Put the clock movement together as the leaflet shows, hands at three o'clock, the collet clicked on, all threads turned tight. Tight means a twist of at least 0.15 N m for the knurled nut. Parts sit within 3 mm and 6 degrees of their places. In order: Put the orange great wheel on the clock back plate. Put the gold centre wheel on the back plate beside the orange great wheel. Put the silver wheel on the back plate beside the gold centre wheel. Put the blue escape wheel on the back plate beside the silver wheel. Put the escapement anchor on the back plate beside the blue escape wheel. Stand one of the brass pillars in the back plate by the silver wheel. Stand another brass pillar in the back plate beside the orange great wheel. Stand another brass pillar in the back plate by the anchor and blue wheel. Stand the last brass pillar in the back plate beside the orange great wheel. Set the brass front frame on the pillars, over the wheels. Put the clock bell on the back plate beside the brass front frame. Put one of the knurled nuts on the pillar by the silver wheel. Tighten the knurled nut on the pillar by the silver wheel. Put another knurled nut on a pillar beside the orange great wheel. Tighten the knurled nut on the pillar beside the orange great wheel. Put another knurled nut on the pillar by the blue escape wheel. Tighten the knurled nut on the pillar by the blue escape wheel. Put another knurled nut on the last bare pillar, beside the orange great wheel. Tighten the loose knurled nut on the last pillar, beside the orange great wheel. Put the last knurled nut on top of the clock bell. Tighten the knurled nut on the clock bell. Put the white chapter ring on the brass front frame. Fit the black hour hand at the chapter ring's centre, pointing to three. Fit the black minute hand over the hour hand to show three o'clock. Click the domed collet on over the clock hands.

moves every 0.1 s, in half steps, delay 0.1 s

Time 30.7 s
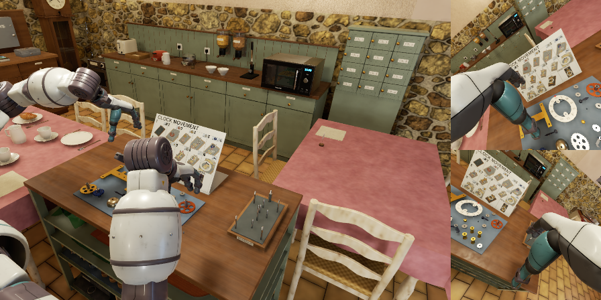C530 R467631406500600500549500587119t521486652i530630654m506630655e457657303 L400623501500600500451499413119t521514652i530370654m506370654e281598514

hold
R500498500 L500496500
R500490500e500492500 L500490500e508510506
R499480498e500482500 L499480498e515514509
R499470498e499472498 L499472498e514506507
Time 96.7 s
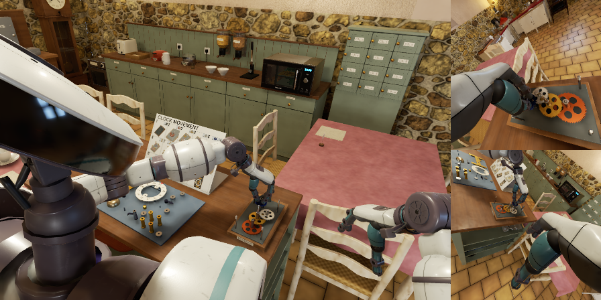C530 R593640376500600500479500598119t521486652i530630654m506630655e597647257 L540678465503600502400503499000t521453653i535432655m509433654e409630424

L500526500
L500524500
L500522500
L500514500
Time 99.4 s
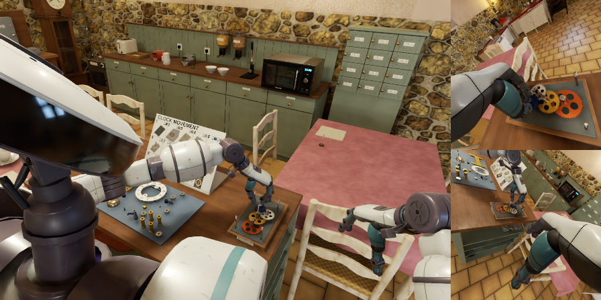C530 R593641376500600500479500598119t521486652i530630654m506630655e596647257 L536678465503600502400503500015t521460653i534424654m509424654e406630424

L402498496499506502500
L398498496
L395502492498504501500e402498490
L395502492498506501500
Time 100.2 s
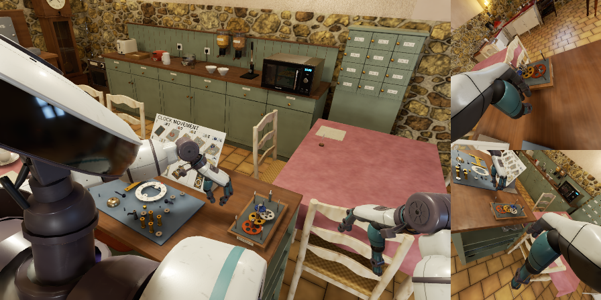C530 R593640376500600500479500598119t521486652i530630654m506630655e596647257 L491678462502600502400502507015t521460653i534424654m509424654e363630418

L397502494497506503500e417484474
L395500494498506501500e416480470
L395500494498506501500e419482465
L395500494e423482464
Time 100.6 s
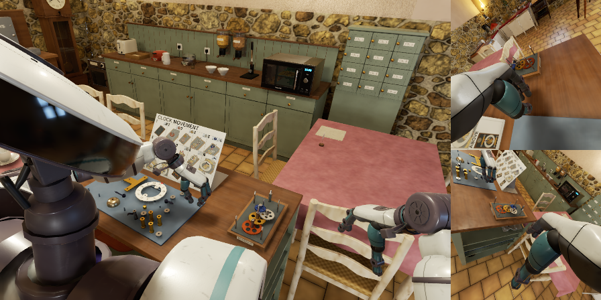C530 R593640376500600500479500598119t521486652i530630654m506630655e596647257 L471678461502600502401502511015t521460653i534424654m509424654e349628413

L395502494497504503500e426480463
L395502494499506502500e428478461
L397498494499506502500e432474460
L395500494498506501500e433474457
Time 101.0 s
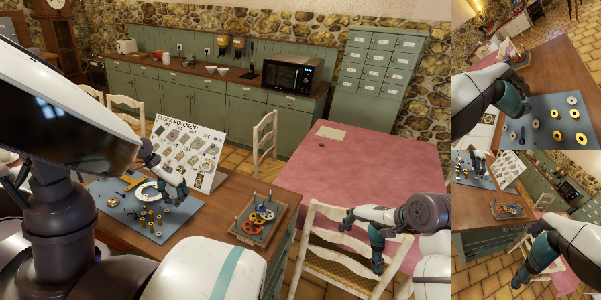C530 R593640376500600500479500598119t521486652i530630654m506630655e596647257 L446678459501600501401500515015t521460653i534424654m509424654e329622403

L395500494498506501500e437472456
L395502494499504502500e439472458
L397502494499504502500e443470457
L405514494499506502500e453476461
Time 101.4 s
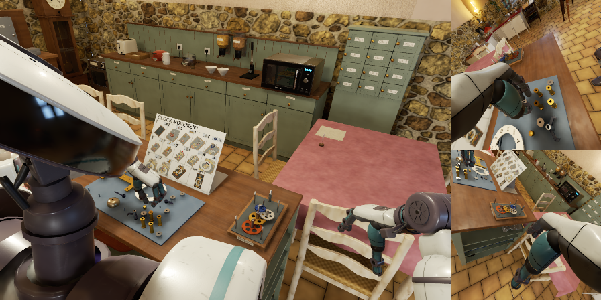C530 R593641376500600500479500598119t521486652i530630654m506630655e596647257 L424679458500600501402500519015t521460653i534424654m509424654e315616393

L422526495e467484467
L448538497498502501500e480496478
L473528501498502501500
L494516500
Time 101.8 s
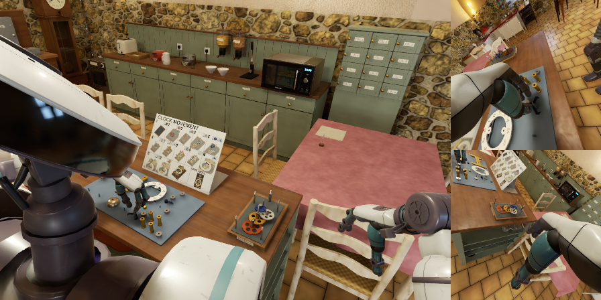C530 R593640376500600500479500598119t521486652i530630654m506630655e597647257 L412684457500600500402500521015t521460653i534424654m509424654e310614388

L500506500
hold
hold
hold
